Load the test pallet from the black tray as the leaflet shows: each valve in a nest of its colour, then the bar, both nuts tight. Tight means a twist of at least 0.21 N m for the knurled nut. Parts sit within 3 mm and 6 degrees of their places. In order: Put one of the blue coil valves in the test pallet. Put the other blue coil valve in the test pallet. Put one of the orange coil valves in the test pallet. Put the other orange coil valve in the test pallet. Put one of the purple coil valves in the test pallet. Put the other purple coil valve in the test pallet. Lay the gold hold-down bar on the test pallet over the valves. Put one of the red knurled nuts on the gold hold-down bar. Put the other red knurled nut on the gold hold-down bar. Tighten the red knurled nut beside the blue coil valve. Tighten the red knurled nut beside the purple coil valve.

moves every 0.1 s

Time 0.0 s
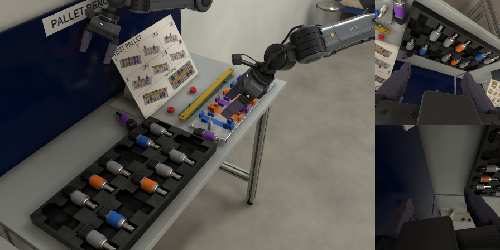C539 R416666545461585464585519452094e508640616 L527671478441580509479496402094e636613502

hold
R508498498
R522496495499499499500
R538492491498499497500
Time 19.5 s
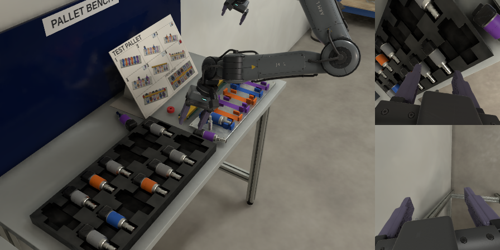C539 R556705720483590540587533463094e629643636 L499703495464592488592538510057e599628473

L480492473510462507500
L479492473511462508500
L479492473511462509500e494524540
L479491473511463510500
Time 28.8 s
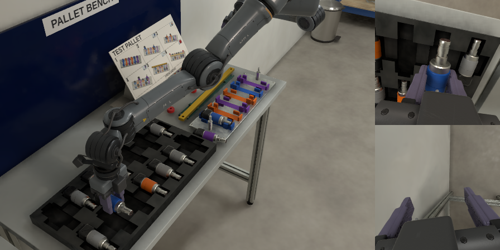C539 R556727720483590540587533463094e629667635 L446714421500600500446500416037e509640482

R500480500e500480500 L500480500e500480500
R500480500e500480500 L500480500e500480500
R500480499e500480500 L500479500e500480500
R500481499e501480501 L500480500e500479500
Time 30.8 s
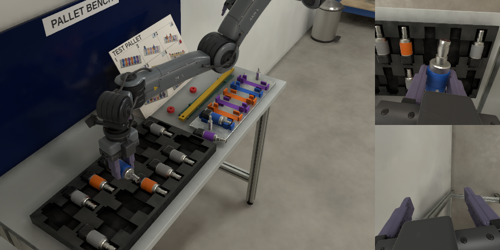C539 R556706720483590540587533463094e629643636 L455694436499600499431499428037e522635493

L532506547501524499500
L532506547501525499500
L532506547500525500500
L531506547501525500500
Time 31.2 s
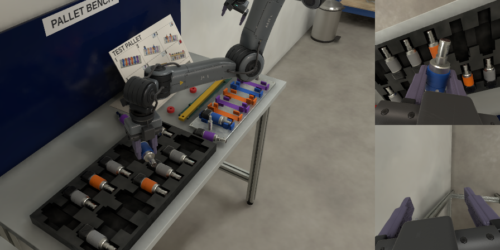C539 R556706720483590539587533463094e629643636 L469697456499600499409499458037e544648504

L531506547501525499500
L531505546500525500500
L531505546500525500500
L531505547500525499500
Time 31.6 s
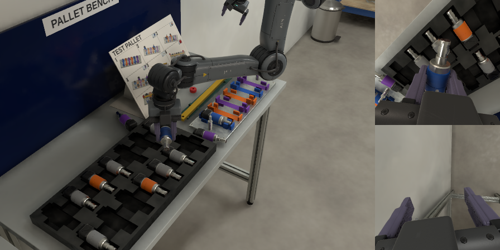C539 R556706720483590540587533463094e629643636 L482699477499600500400499495037e563653514

L531505546501524500500
L531506546501524500500e542497523
L531506547500525500500
L531505546500525500500
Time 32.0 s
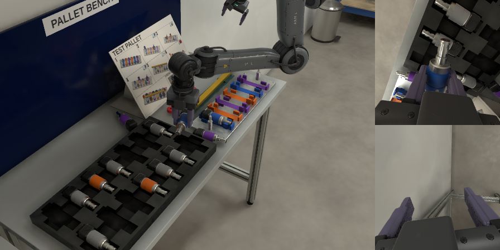C539 R556706720483590540587533463094e629643636 L496702498499600500406499533037e583652522

L531505546501524500500
L531505546501524500500
L531505546500525500500
L530505545500525500500
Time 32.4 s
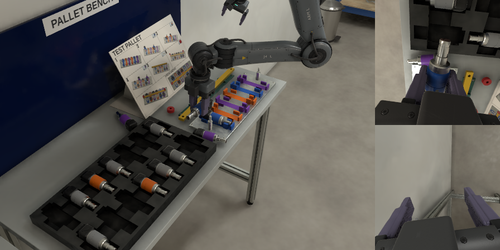C539 R556706720483590540587533463094e629643636 L509704519499600500424499566037e600646521

L530505545500524499500
L530505547500524499500
L530506546501525500500
L530505546501525500500
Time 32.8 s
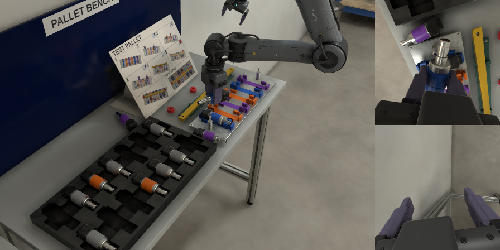C539 R556706720483590539587533463094e629643636 L523707539499600500454500589037e605641504

L531505547501525500500
L530505546500525500500
L530506547500524499500
L530506546500524499500
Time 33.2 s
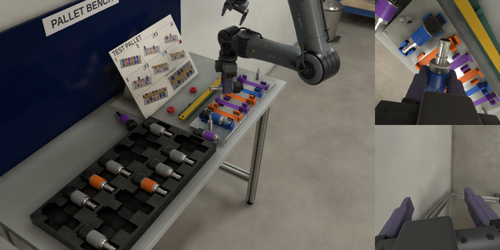C539 R556706720483590539587533463094e629643636 L537709560499600500490500600037e589642488

L531505546501525499500
L531506545500525500500
L530506546500524500500
L528507546500524500500
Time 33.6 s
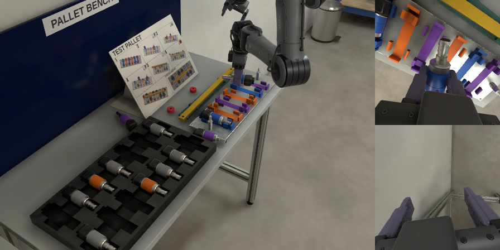C539 R556706720483590540587533463094e629643636 L551712581499600500528500596037e572648493

L528509544500523500500
L523519536500518500500
L515528526500511500500
L508528515500506500500
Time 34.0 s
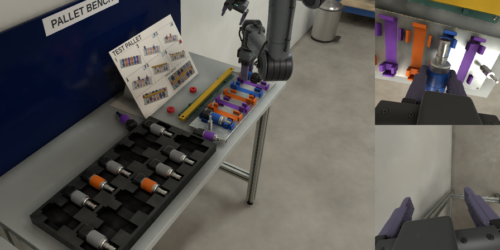C539 R556706720483590540587533463094e629643636 L561720597499600500553500585037e565652507

L503521507
L500512501
hold
hold
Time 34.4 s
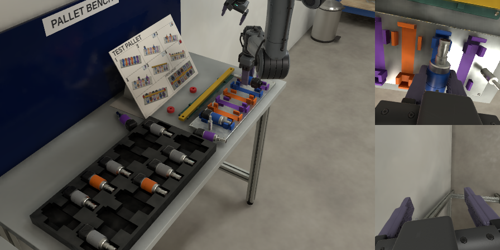C539 R556706720483590539587533463094e629643636 L562726599499600501555500584037e564652510

hold
hold
L499507500
L499514500499500499500
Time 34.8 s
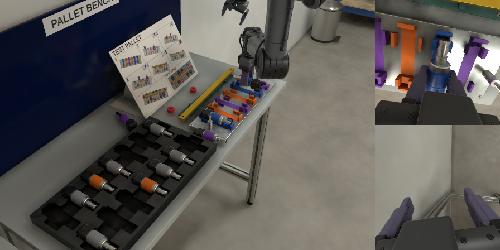C539 R556706720483590539587533463094e629643636 L562728599499600500555500584037e564652510

L500515500
L500513500
L500512500
L500510500
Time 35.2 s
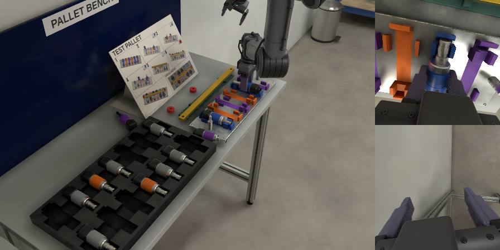C539 R556706720483590539587533463094e629643636 L562734599500600500555500584037e564653512

L500506500
hold
hold
L499500500500499501511
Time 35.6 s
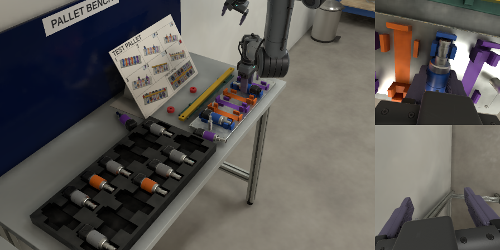C539 R556706720483590539587533463094e629643636 L562735599500600500555500584037e564653513

hold
L499501500500500500500
hold
hold
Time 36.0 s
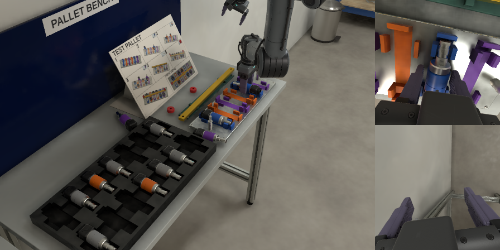C539 R556706720483590539587533463094e629643636 L562735599500600500555500584048e564653513

hold
L500497500
L500486500
L499474499
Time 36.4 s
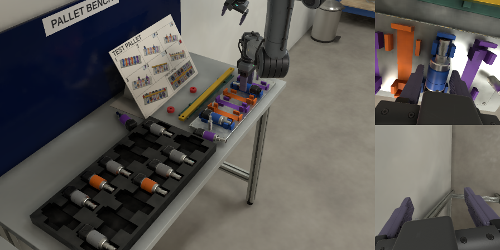C539 R556706720483590539587533463094e629643636 L562731599500600500555500584048e564653512

L492463491501500501500
L482458482502500503509
L470467469502500505500
L461480460503500507500
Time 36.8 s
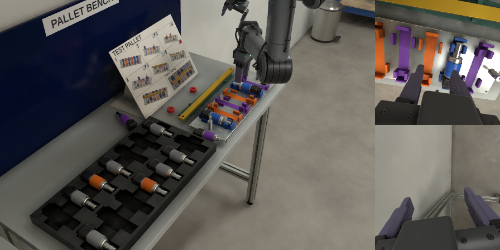C539 R556706720483590539587533463094e629643636 L552715589495600503555500584048e564650500

L457489455504500508500
L455493454504500509500
L455495455504500509500e482474453
L455495455504500509500e483471456
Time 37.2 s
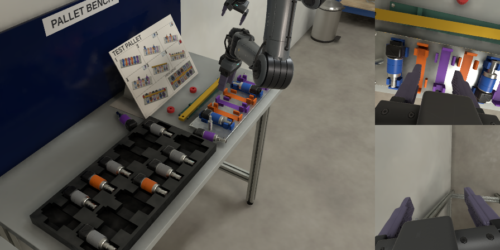C539 R556706720483590539587533463094e629643636 L533712569481598509554502584057e557641479

L456495454503500508500e487468459
L456495454502500508500e489467463
L456494455501499508500e490468468
L455494454499499507500e491470473
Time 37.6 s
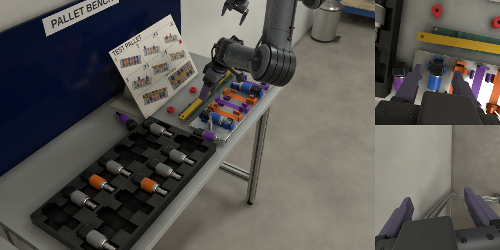C539 R556706720483590539587533463094e629643636 L514710548470595511553507584057e553627462

L456495453497499506500
L456495452495499506500
L456495452494499506500
L456494452493499505500
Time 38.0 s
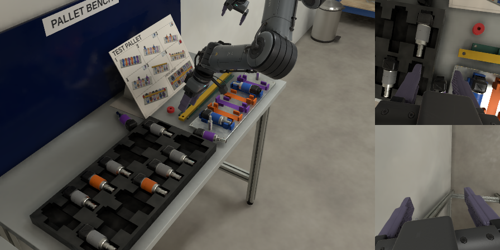C539 R556706720483590539587533463094e629643636 L494707526461592503551518584057e549615454

L457494452493498505500
L458494453493498505500
L459495454495499504500
L459495456
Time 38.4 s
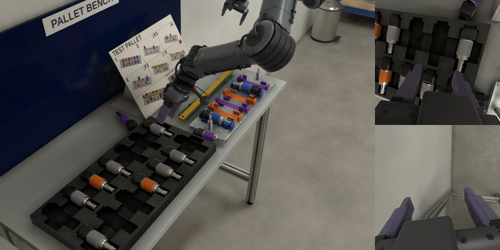C539 R556706720483590539587533463094e629643636 L476705505456590495548528583057e546607450

L462495458501500502500
L464495461503501502500e492482494
L466496464504501501500
L467495466506501500500
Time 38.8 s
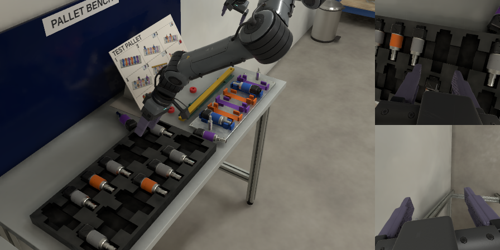C539 R556706720483590539587533463094e629643636 L460703488454589500548525584057e542600447

L469496467507501499500
L470496468507502499500
L471496471507502500500
L472496471508502500500
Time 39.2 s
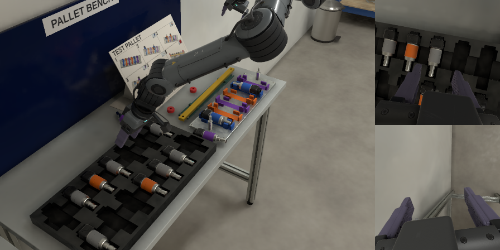C539 R556706720483590539587533463094e629643636 L447701474455589511551515585057e540599448

L472496471508502499500
L472496471507502499500
L472497472507501500500
L474497473507501500500
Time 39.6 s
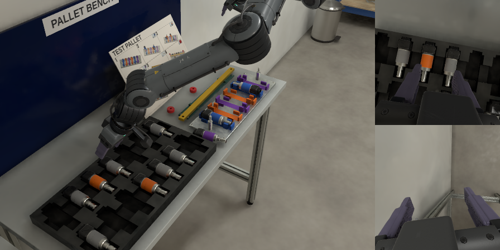C539 R556706720483590539587533463094e629643636 L435700461456587523553504585057e533603452

L480498478506501499500
L485498485504501499500
L493499492
hold
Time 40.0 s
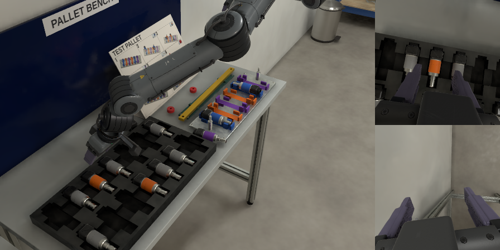C539 R556706720483590540587533463094e629643636 L429699456457586528555500584057e522605459

hold
hold
L499500500
R500504500e500504500 L500504500e500503499
R500511500e500512500 L500512500e501511499
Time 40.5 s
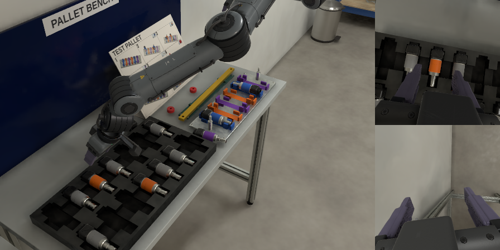C539 R556706720483590539587533463094e629644636 L429700456457586528554500584057e522606459

R500519500e500519500 L500519500e501519499
R500524500e500521500 L500524500e499523501
R500526500e500521501 L500526500e498524503
R500524500e501520501 L500524500e499523502
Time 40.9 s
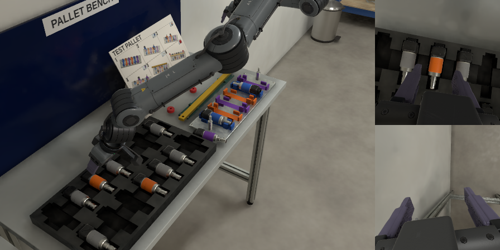C539 R556717720483590539587533463094e629653636 L430710456457586528554500584057e522615460

R500521500e500520500 L499521500e500521500
R500520500e500521500 L500520499e501520499
R500520500e500521500 L500520500e501521499
R501519500e500521499 L500520500e501520499
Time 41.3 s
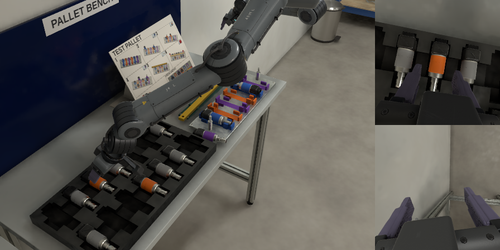C539 R556726720483590539587533463094e629662637 L430719456457586528554500584057e522625460

R500515500e499521498 L500516500e503518496
R500508500e499513498 L499507500e503511497
hold
L500500499
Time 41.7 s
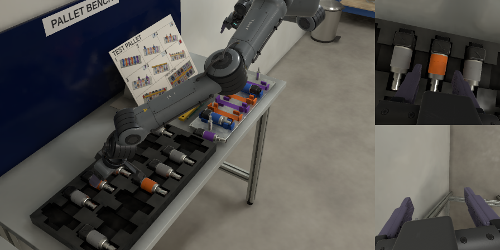C539 R556730720483590540587533463094e629668636 L429723456457586528554500584057e523630459

hold
hold
L496510504
L492520507
